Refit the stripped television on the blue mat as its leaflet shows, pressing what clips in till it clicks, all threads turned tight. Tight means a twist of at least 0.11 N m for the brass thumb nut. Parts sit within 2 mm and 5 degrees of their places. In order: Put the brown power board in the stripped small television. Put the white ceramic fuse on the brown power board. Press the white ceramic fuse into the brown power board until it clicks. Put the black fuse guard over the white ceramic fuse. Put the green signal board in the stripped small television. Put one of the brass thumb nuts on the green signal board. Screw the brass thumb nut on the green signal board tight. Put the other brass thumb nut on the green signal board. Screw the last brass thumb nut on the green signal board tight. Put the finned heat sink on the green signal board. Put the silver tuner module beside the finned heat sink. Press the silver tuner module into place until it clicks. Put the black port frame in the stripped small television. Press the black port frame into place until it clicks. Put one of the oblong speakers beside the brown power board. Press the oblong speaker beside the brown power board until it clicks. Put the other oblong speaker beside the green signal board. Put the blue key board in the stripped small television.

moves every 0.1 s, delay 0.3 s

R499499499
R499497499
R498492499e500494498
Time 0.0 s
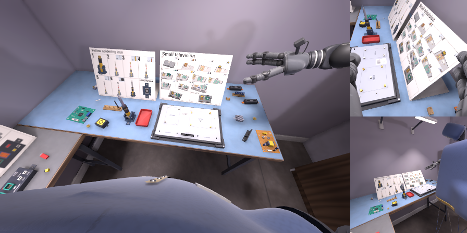C554 R585576370416540537540500591152t500408677i515590678m485590678e686599250 E514554

R498487500e500488498
R498482499e501483497
R499478499e501481498
R499474499e501479500
R498476499e500480499
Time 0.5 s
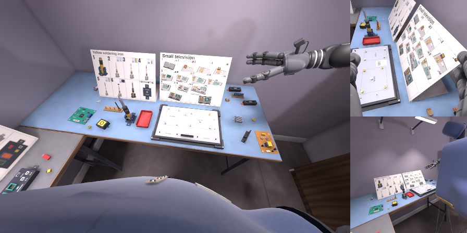C554 R585576370416540537540500591152t500408677i515590678m485590678e686600250 E514554

R498478499e500480498
R499478500e500479497
R499478499e501479497
R499480499e501481497
R498481499e500483497
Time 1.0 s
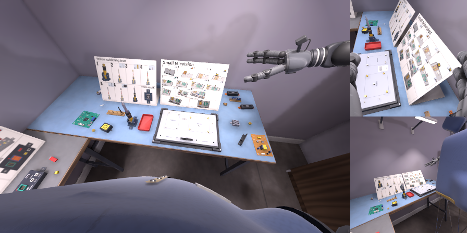C554 R585575370416540537540500591152t500408677i515590678m485590678e686600251 E514554

R498480499e500481497
R498477499e501478498
R499478499e501480498
R499481499e500482497
R498480500e500481497
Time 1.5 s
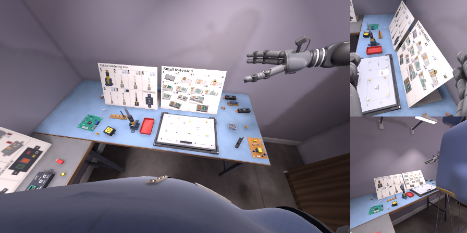C554 R585575370416540537540500591152t500408677i515590678m485590678e686600250 E514554

R498478500e501479497
R499479499e501480497
R499480499e501481497
R498480499e500482497
R498480499e500481496
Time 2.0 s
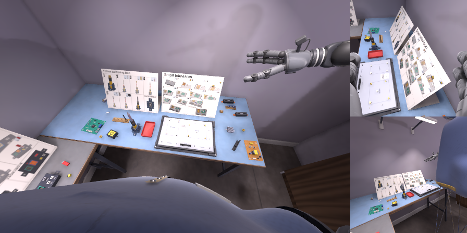C554 R585575370416540537540500591152t500408677i515590678m485590678e686599251 E514554

R498484499e500481494
R498488499e501486494
Re501494497
hold
hold
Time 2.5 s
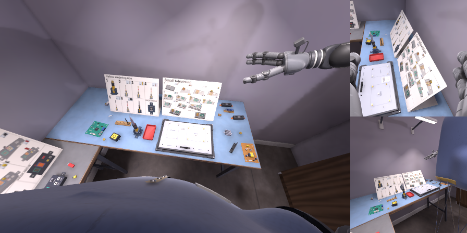C554 R585577370416540537540500591152t500408677i515590678m485590678e686600250 E514554

hold
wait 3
R498499499
R497499499500500499500
R496499499
R495500499500499498500
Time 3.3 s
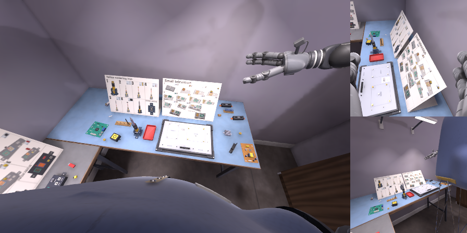C554 R585576370416540537540500591152t500408677i515590678m485590678e686599250 E514554

R495501499e502494500
R495501499499499498500e503492498
R494501498499499498500e502493500
R493502498500499497500e502494501
R493503498500499497500e502493502
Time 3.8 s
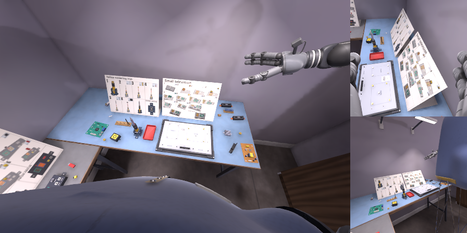C554 R583577370417542536539499592152t500408677i515590678m485590678e686598251 E514554

R492503498499499497500e502493502
R492503498499499497500e502491503
R492504497499499496500e503490501
R492504497499499496500e503489501
R492505497499499496500e503489501
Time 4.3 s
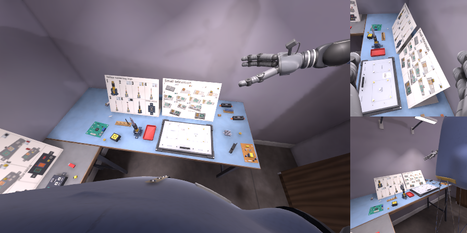C554 R580579370418546534538498593152t500408677i515590678m485590678e687594253 E514554

R493505497499499495500e503488502
R493506496499499495500e503487503
R493507496499498495500e503486502
R493507496499498494500e503486503
R494507496499499494500e503485502
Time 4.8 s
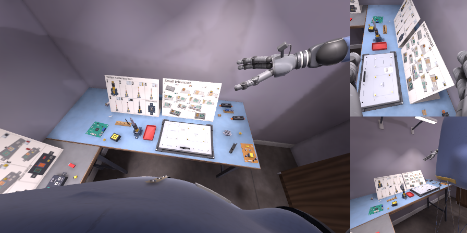C554 R577583369421553531536498593152t500408677i515590678m485590678e688588256 E514554

R495508495499499494500e503485501
R496508494499499494500e503484501
R496509494498499494500e503483502
R497509494498499494500e503483501
R498509494499499493500e502484502
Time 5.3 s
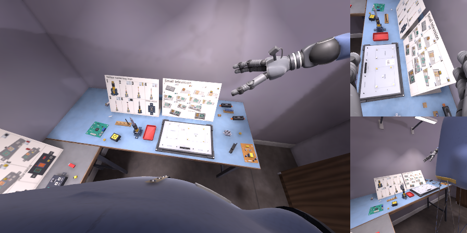C554 R574588367426561528533496594152t500408677i515590678m485590678e689580258 E514554

R499509493499499493500e503483499
R500509493499499493500e503482499
R502510493498500493500e502484500
R503510492498500493500e502483500
R504510492498499493500e503480497
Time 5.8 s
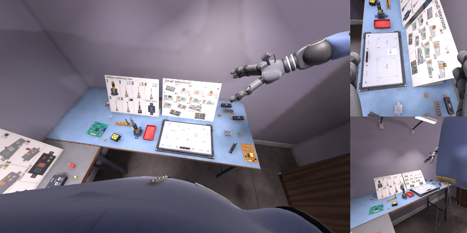C554 R574595364434571525530495595152t500408677i515590678m485590678e690571260 E514554

R505510492499499492500e502482498
R506510491499500492500e502483497
R507510490498500492500e502481497
R509510490498500493500e503482495
R510509491498500493500e502483495
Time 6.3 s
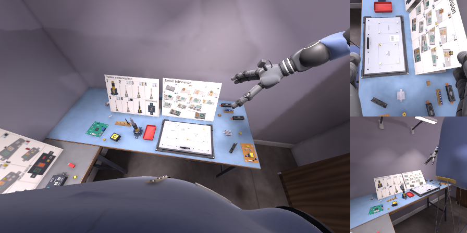C554 R577601360443579522529494596152t500408677i515590678m485590678e691561260 E514554

R510509490498501492500e502483494
R511509489499501492500e501482493
R512508489499500493500e501484492
R513507489498500493500e500482494
R513510488498501493500e500485493
